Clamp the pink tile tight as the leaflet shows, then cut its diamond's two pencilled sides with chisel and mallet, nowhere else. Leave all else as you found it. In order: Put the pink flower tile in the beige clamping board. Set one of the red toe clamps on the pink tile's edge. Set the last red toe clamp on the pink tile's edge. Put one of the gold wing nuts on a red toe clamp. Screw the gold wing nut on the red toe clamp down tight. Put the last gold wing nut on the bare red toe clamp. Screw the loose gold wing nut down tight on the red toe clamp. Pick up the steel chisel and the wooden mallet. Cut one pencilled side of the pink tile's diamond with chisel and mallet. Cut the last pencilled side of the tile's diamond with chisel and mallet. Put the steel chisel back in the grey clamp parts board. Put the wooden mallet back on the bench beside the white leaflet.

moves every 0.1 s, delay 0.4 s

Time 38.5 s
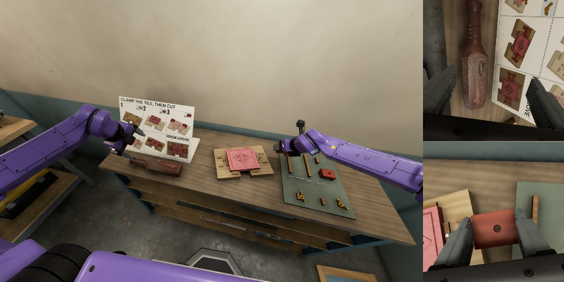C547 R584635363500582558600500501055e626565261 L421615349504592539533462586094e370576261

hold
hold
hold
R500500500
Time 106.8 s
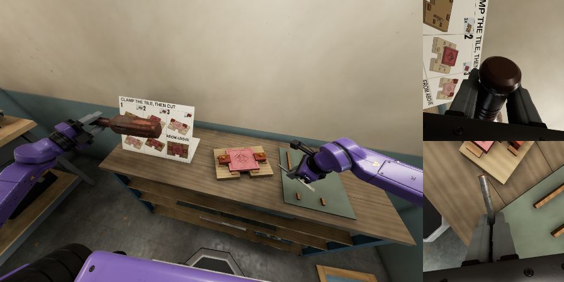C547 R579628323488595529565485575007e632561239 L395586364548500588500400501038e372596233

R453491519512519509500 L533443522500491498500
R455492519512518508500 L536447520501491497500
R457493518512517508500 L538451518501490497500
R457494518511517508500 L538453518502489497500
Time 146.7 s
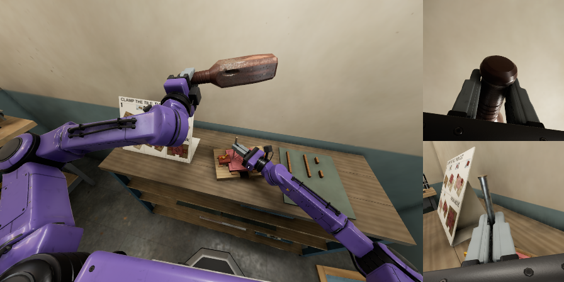C547 R527626360429498571571500571007e613623251 L486547359516495599486401498034e396569302

L492594493499501521500e494528490
L506456495501501484500e502491504
L512352499500501476500e505451512
Re499501500 L511313499500501482500e510433514
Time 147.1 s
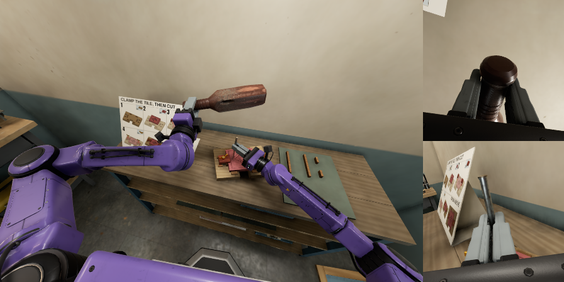C547 R527626360429498571571500571007e612622252 L485578360515492599489401493034e393582300

L505404495
L500535493501501497500
L491650497499501518500
L484690499498501538500
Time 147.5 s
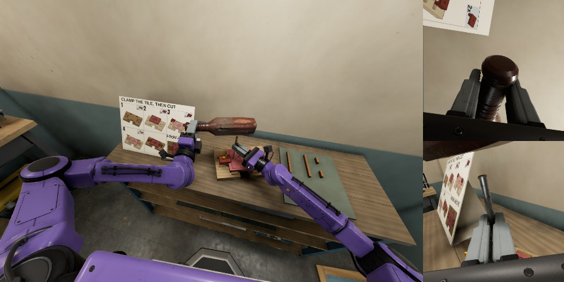C547 R527626360429498571571500571007e613622251 L485586360515493599494400494036e394585299

L492594497499501520500e494529490
L505457496501500484500e503493504
L512352497500500474500e508455513
L511313499
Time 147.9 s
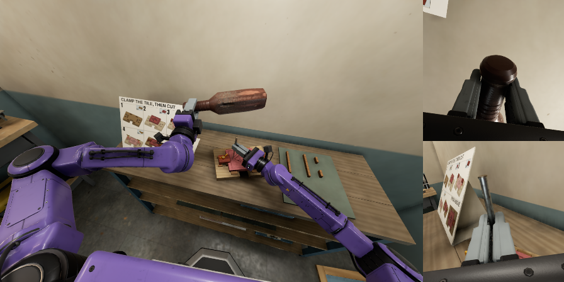C547 R527626360429498571571500571007e612623252 L486571360515492599489401494034e393582300

L505406495500501490500
L500537494500502498500
L491651497498501519500
L484690498497501538500e490559483
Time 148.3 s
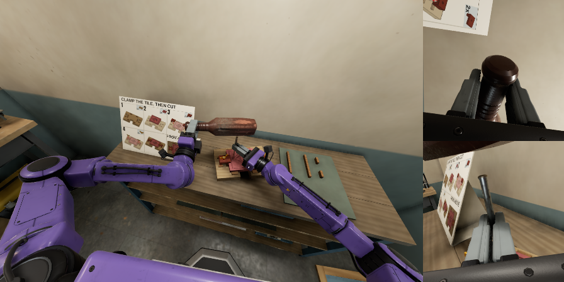C547 R527626360429498571571499571007e613623251 L485586360515493599495400493036e394585299

L492594496499501519500
R501500500 L505458496502501484500
R505495503 L512353498500501475500e506452512
R510491508e502497502 L512307500501501480500e512431515
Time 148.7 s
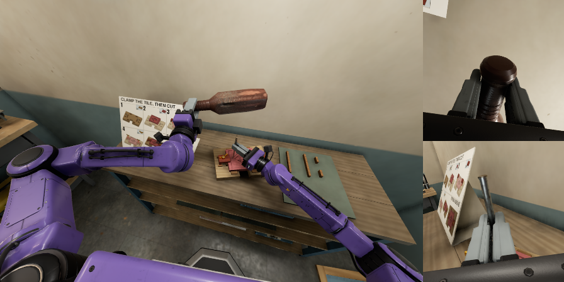C547 R527626360429498571571500571007e612622252 L485578360515493599492400494034e393581300

R517490516e504490509 L511343500e516442514
R521493521 L513407503
R521499522 L516461510
R519504520 L518487518
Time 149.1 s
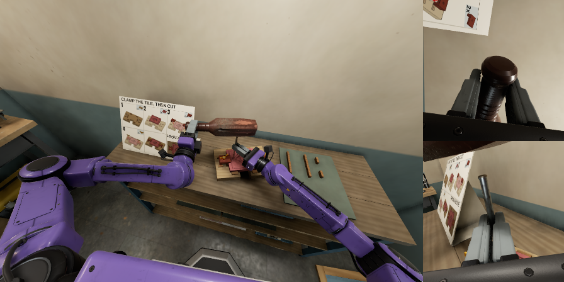C547 R528626360429498571571500571007e613622252 L485586360515493599495400493035e394585299

R513507513 L519496520
R507507506 L518498518
L513498511
R500502499
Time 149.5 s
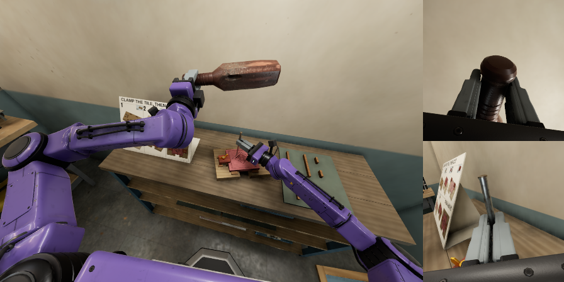C547 R533624366429498571571500571007e614620255 L489547361515492598488401493034e399570304

hold
hold
hold
L499498499500500496500
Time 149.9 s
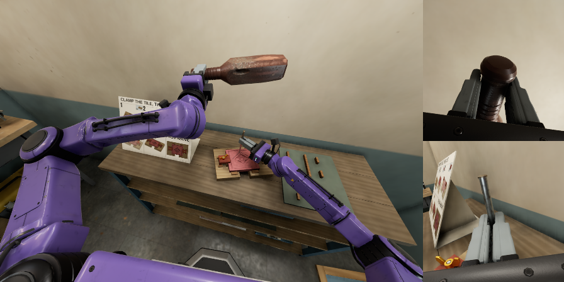C547 R537626369429498571571500571007e612620255 L495547367515492598488401493034e404569307

hold
hold
L500498500501500496500
L500499500
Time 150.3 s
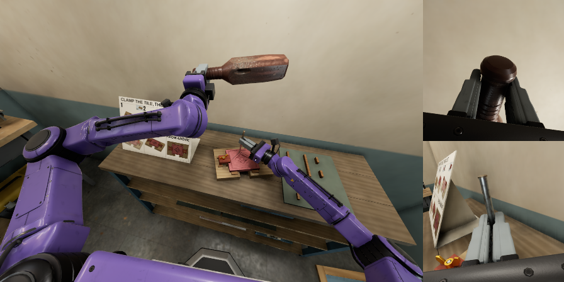C547 R537626369429498571571500571007e612620255 L496547368516491598488401493034e405570307

hold
hold
hold
L499567506497500497500
L496637511495500500500
